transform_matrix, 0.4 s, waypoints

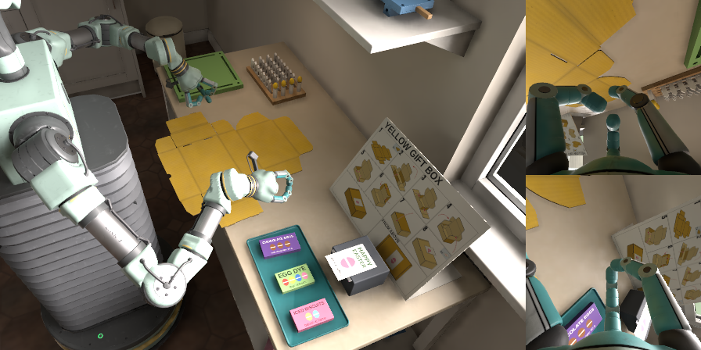R 603 -289 125, 84 13 -53, 39 -82 42, 67, tips 0 -112 126, 6 0 143, -6 0 143. L 538 213 103, 49 -18 -85, 14 98 -13, 9, tips 0 0 146, 16 -9 108, -16 -10 108. Base. Camera 189 -956 1036, 30 60 -74, 90 -43 2
right matrix: 0.381 0.389 0.839 0.603 0.561 -0.818 0.125 -0.289 0.735 0.423 -0.530 0.125; gripper: 0.067; thumb: 0.000 -0.112 0.126; index: 0.006 0.000 0.143; middle: -0.006 0.000 0.143
left matrix: -0.859 0.137 0.493 0.538 0.054 0.982 -0.179 0.213 -0.508 -0.127 -0.852 0.103; gripper: 0.009; thumb: 0.000 0.000 0.146; index: 0.016 -0.009 0.108; middle: -0.016 -0.010 0.108
base: 0.000 0.000 0.000

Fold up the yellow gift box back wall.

right matrix: 0.383 0.390 0.837 0.605 0.561 -0.819 0.125 -0.289 0.734 0.422 -0.532 0.123; gripper: 0.052; thumb: 0.000 -0.111 0.127; index: 0.000 0.000 0.140; middle: 0.000 0.000 0.140
left matrix: -0.861 0.137 0.490 0.541 0.054 0.982 -0.179 0.213 -0.506 -0.127 -0.853 0.102; thumb: 0.000 0.000 0.147; index: 0.016 -0.009 0.109
base: -0.013 0.000 0.004
